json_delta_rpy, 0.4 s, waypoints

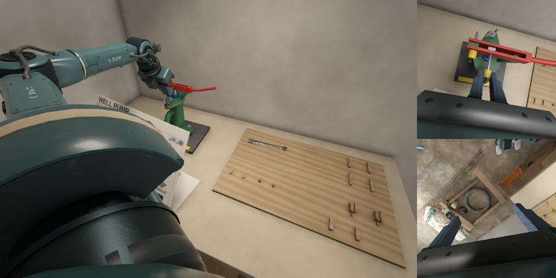R 357 -382 429, 0 0 -100, 0 100 0, 110. L 365 743 255, 43 25 -87, 51 -86 0, 14. Base. Head 54 40. Camera 79 69 618, 45 62 -64, 81 -58 0

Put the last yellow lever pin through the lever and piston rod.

{"right": {"position": {"x": -0.3, "y": -0.3, "z": -0.3}}, "left": {"position": {"x": 8.8, "y": 5.8, "z": -0.1}, "rotation": {"roll": 0.1, "pitch": 0.0, "yaw": 0.0}, "grip": 0.00}, "head": {"pan": -0.1, "tilt": 0.0}}
